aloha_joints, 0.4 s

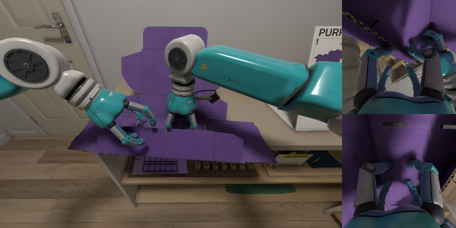R joints 47 7 -50 75 -139 96 106, 437 -29 15, 0 1 -100, -68 73 0, 50, tips 0 -32 123, 32 0 123, 0 32 123, -33 0 123. L joints 29 39 -47 113 -115 63 63, 369 74 70, 6 -63 -78, 99 10 0, 53, tips 0 33 123, 29 0 122, 0 -33 124, -33 0 123. Torso joints 504. Base. Head 0 41. Camera 159 0 305, 75 0 -66, 0 -100 0
[0.510, 0.674, -0.821, 1.967, -2.014, 1.106, 1.098, 0.42, 0.000, 0.033, 0.123, 0.029, 0.000, 0.122, 0.000, -0.033, 0.124, -0.033, 0.000, 0.123, 0.824, 0.131, -0.876, 1.302, -2.428, 1.674, 1.843, 0.40, 0.000, -0.032, 0.123, 0.032, 0.000, 0.123, 0.000, 0.032, 0.123, -0.033, 0.000, 0.123, 0.504, 0.000, 0.000, 0.000, 0.000, 0.719]

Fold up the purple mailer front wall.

[0.490, 0.689, -0.816, 2.023, -2.034, 1.113, 1.134, 0.42, 0.000, 0.033, 0.124, 0.035, 0.000, 0.124, 0.000, -0.033, 0.124, -0.033, 0.000, 0.123, 0.813, 0.126, -0.888, 1.281, -2.432, 1.657, 1.832, 0.46, 0.000, -0.033, 0.123, 0.035, 0.000, 0.124, 0.000, 0.038, 0.124, -0.034, 0.000, 0.124, 0.503, 0.000, 0.000, 0.000, 0.001, 0.719]
